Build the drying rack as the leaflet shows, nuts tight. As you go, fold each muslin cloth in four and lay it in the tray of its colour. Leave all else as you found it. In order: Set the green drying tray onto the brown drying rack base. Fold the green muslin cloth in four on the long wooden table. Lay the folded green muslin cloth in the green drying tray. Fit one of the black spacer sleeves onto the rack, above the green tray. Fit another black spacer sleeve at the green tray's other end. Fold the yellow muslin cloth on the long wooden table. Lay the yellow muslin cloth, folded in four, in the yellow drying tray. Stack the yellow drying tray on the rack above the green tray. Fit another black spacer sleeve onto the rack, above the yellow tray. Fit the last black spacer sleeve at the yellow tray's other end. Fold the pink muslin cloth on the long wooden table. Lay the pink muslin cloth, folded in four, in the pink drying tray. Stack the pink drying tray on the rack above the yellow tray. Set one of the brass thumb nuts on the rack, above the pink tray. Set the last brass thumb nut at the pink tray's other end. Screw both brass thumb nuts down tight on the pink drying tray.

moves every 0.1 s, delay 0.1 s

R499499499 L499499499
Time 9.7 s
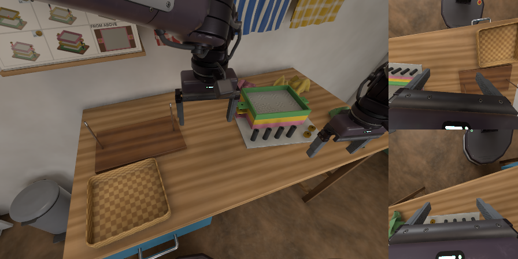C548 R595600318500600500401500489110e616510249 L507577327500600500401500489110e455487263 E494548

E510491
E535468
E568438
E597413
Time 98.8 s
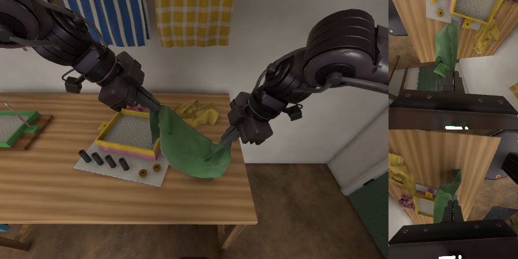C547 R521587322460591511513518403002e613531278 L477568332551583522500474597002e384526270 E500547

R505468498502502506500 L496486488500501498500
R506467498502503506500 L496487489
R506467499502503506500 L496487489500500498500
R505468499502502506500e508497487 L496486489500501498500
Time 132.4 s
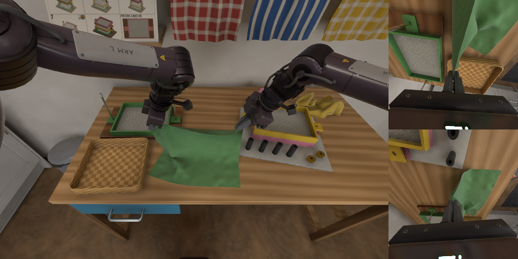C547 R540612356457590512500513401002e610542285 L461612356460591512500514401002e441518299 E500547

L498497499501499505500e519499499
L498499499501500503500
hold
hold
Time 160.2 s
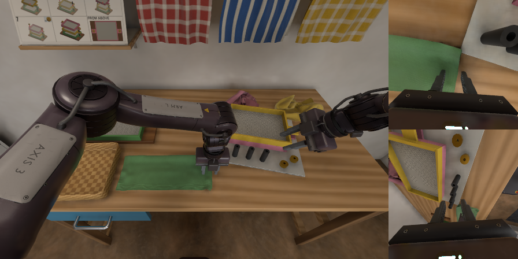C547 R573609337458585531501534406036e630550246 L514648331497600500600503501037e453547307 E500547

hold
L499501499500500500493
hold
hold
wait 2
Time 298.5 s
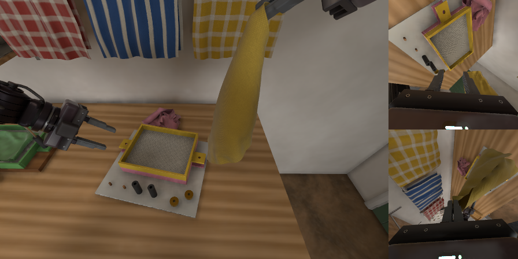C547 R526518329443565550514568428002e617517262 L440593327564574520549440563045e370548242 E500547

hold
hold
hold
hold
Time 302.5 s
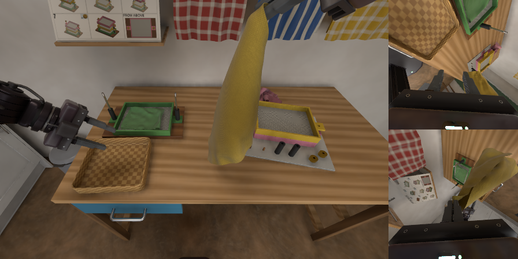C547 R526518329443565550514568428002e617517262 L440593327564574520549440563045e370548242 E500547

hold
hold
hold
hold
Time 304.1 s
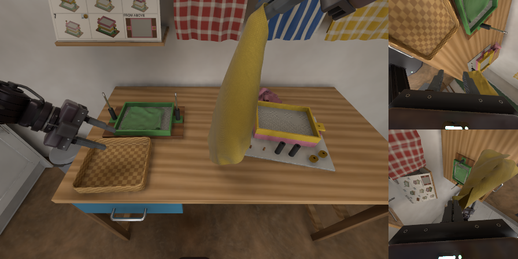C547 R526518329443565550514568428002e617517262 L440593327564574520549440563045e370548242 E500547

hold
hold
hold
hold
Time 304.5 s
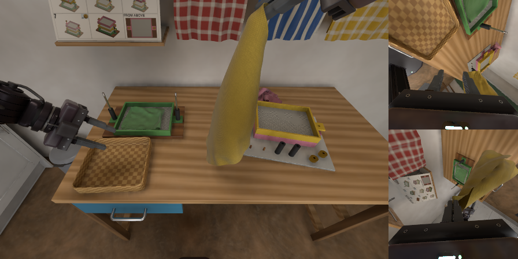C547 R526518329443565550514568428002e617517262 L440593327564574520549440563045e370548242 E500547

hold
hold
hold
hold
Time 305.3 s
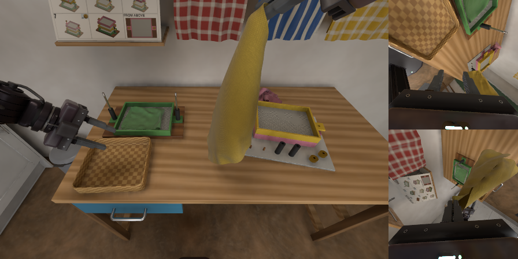C547 R526518329443565550514568428002e617517262 L440593327564574520549440563045e370548242 E500547

hold
hold
hold
hold
hold
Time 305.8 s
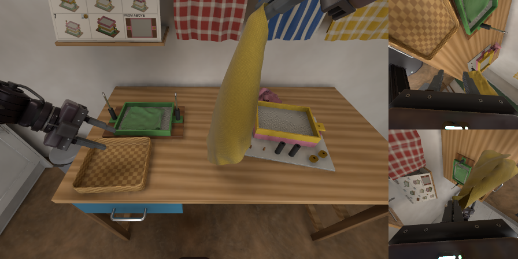C547 R526518329443565550514568428002e617517262 L440593327564574520549440563045e370548242 E500547

hold
hold
hold
R498500498500498500500
R495501499501495499500
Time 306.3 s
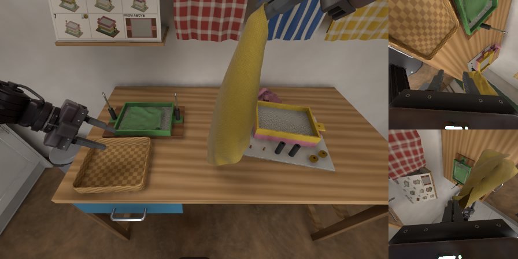C547 R526518329443565550515568428002e617517262 L440593327564574520549440563045e370548242 E500547

R492502499501492499500
R489503499501490499500
R487503499501488498500
R487503499501487498500
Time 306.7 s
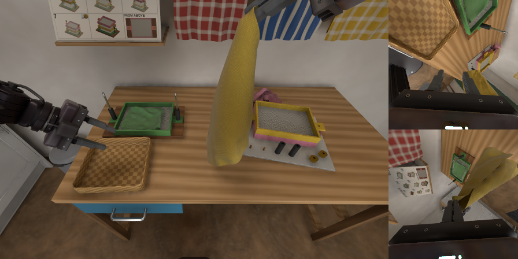C547 R521519329438566543525569432002e616517264 L440593327564574520549440563045e370548242 E500547

R487503499502487498500
R487504499502487498500
R486504499501487498500
R486504499501487498500
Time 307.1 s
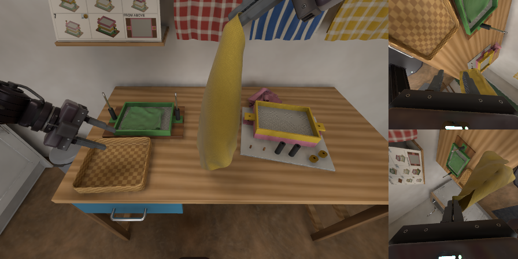C547 R516521329433567533539569439002e613516268 L440593327564574520549440563045e370548242 E500547

R487504499501486498500
R487503499502486498500
R487503499502487498500
R488504499501487498500
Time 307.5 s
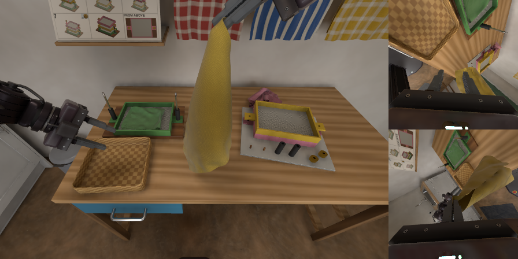C547 R509523329430569518555568451002e609514273 L440593327564574520549440563045e370548242 E500547

R488504498501487498500e487492508
R488504499502487498500
R488504499502487499500
R488504499502487500500
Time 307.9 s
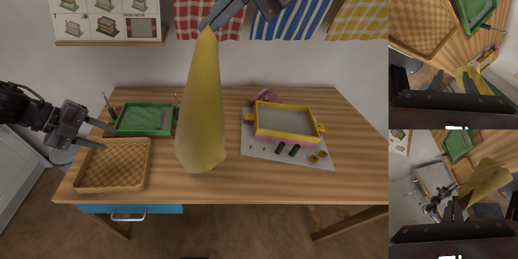C547 R503525329430571506565567465002e603511276 L440593327564574520549440563045e370548241 E500547

R488504499502487500500
R488504499503487500500
R489504499503487499500
R489504499502487499500
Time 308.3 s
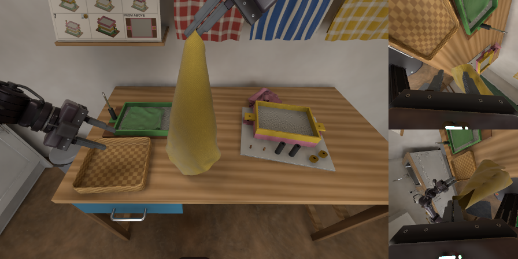C547 R498527329430571495570568479002e597509280 L440594327564574520549440563045e370548241 E500547

R489504499502487500500
R489504499503487500500
R489504499503487500500
R489504499502487500500
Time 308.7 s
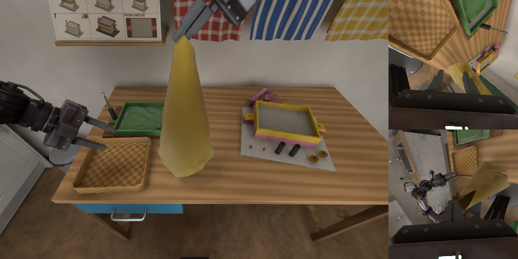C547 R492529330433572483574568498002e589506283 L440594327564574520549440563045e370548241 E500547

R489504499502487500500
R489504499503487500500
R490504499503488499500
R492504499502489499500
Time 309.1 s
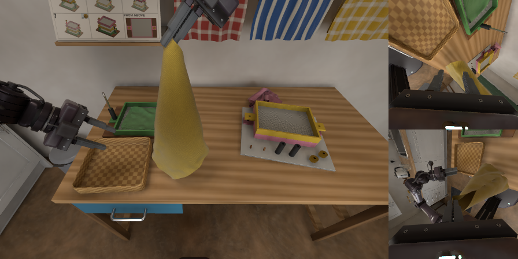C547 R487531330437573473573567513002e580502285 L440594327564574520549440563045e370548241 E500547

R494503499501491500500
R496501499501494500500
R499500499501497500500
R501500498
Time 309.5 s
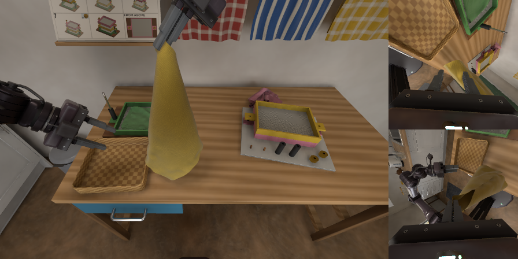C547 R484532330443575466571566525002e572500285 L440594327564574520549440563045e370548241 E500547

hold
hold
hold
hold
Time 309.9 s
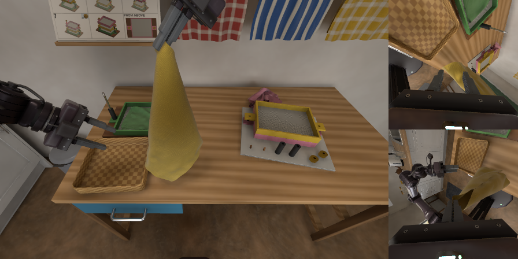C547 R484533330442575466571566525002e571500285 L440593327564574520549440563045e370548241 E500547

hold
hold
hold
hold
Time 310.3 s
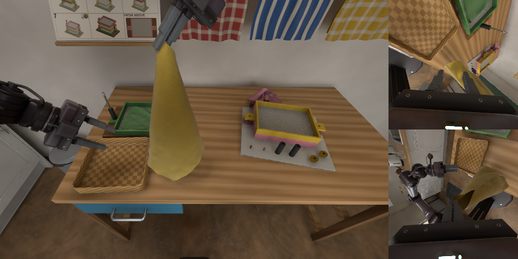C547 R483533330442575466571566525002e572500285 L440594327564574520549440563045e370548241 E500547

hold
hold
hold
hold
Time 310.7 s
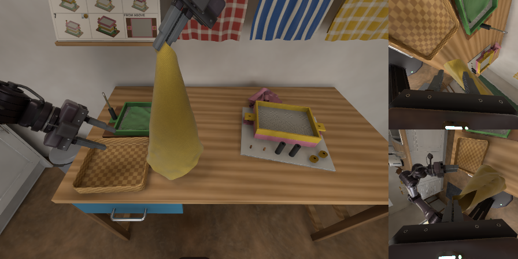C547 R483533330442575466571566525002e572500285 L440594327564574520549440563045e370548241 E500547

hold
hold
hold
hold
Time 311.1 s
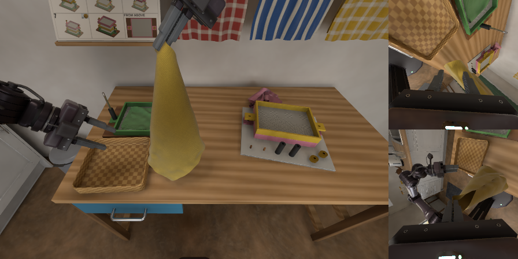C547 R483533330442575466571566525002e572500285 L440594327564574520549440563045e370548241 E500547

hold
hold
hold
hold
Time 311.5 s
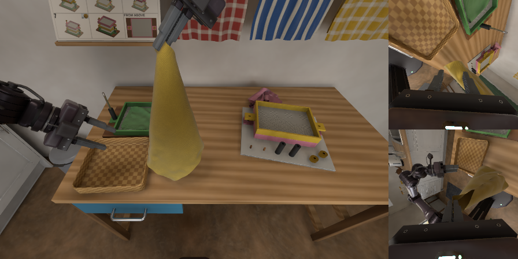C547 R483533330442575466571566525002e572500285 L440594327564574520549440563045e370548241 E500547

hold
hold
hold
hold
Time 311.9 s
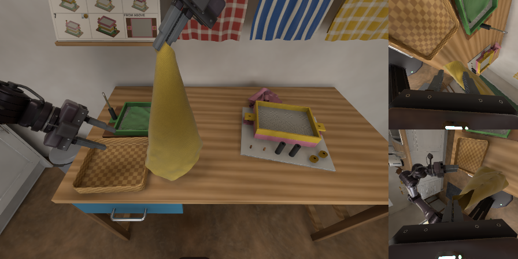C547 R483533330442575466571566525002e572500285 L440594327564574520549440563045e370548241 E500547

hold
hold
hold
hold
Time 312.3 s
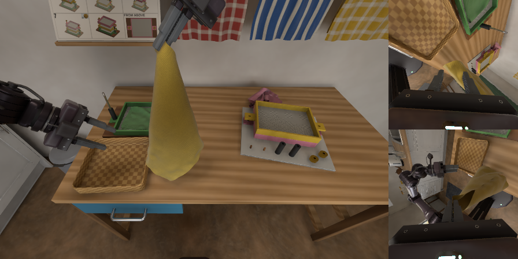C547 R483533330442575466571566525002e572500285 L440594327564574520549440563045e370548241 E500547

hold
hold
hold
hold
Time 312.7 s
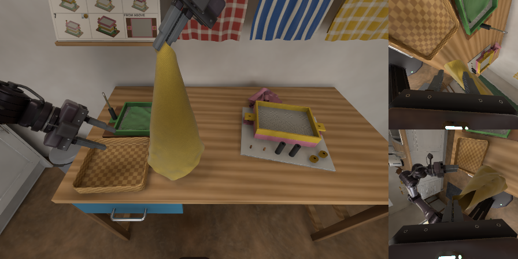C547 R483533330442575466571566525002e572500285 L440594327564574520549440563045e370548241 E500547

hold
hold
R501499499501497500500
R501500499503495500500
R500500499504493499500
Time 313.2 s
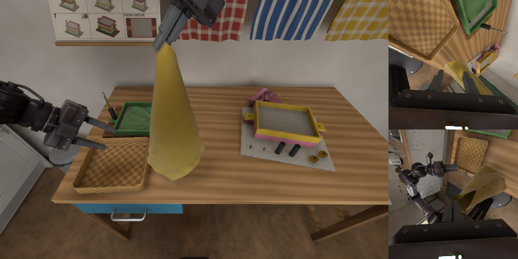C547 R483533330443575466570566528002e571499285 L440593327564574520549440563045e370548241 E500547

R500500499505491499500
R500500499506489499500
R500501500506488499500
R500501500507488499500
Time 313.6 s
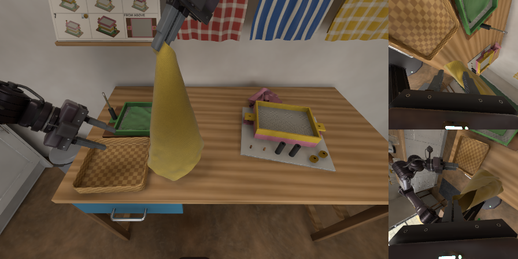C547 R483533330450579464566562543002e565496283 L440594327564574520549440563045e370548241 E500547

R500501500507488499500
R500500499506488499500
R500500500506489499500
R500501500507489499500
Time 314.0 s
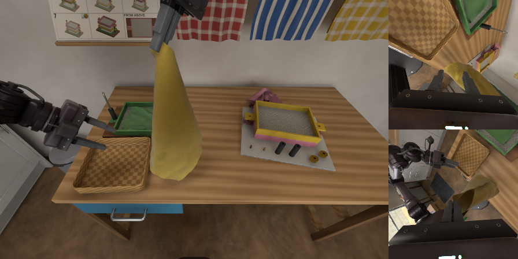C547 R482533331458583463558556560002e559494281 L440594327564574520549440563045e370548241 E500547

R500501500507488499500
R500501500507488500500
R501503500507488500500
R502504500507488500500
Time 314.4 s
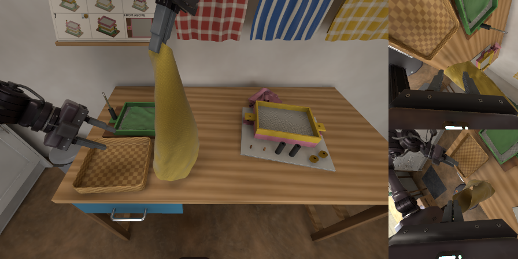C547 R482534332465587465546548575002e554493279 L440594327564574520549440563045e370548241 E500547

R501504500506488501500
R500504500506489501500
R501503500507489501500
R501503500508488501500
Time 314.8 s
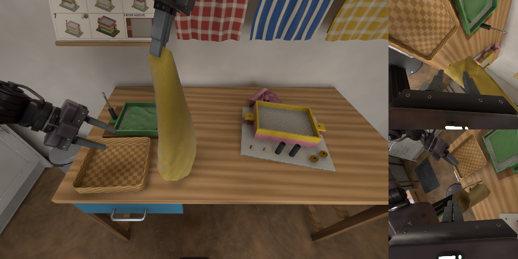C547 R482536333471590468531540586002e552492278 L440594327564574520549440563045e370548241 E500547

R501504500507488501500
R501504499507489501500
R501505500507489501500
R506508500505491501500
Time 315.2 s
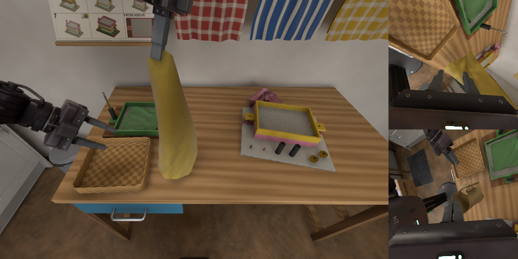C547 R482538333475593473514531594002e551490276 L440594327564574520549440563045e370548241 E500547

R511512499503495500500
R516516499502498500500
R520519499
R521520499
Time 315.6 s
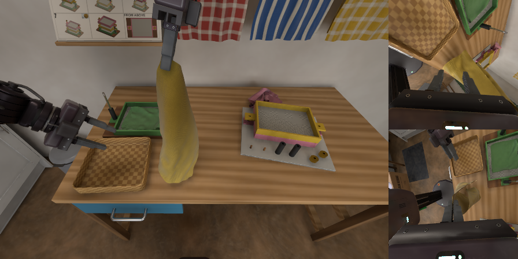C547 R485544333476594476508527596002e553489274 L440594327564574520549440563045e370548241 E500547

R521520498
R520519498501500501500
R520519498501500502500
R521519498501500503500
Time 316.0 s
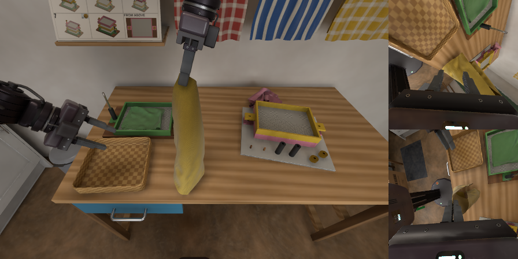C547 R494553333476594476507526596002e560488273 L440594327564574520549440563045e370548241 E500547

R521518498502501503500
R521518498502501503500e519503501
R521518498502500503500e520506503
R521518499502500503500e520507503
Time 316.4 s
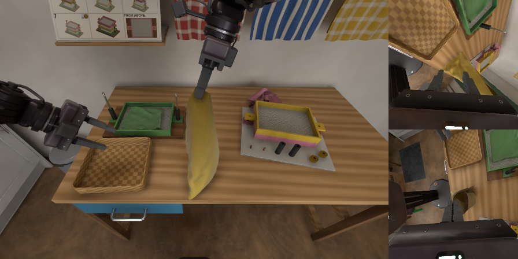C547 R502561333471593478507525597002e568489272 L440593327564574520549440563045e370548241 E500547

R521518499502501503500e520507503
R521518498502501503500e522509504
R521518498502501503500e523511505
R521518498502500503500e524514505
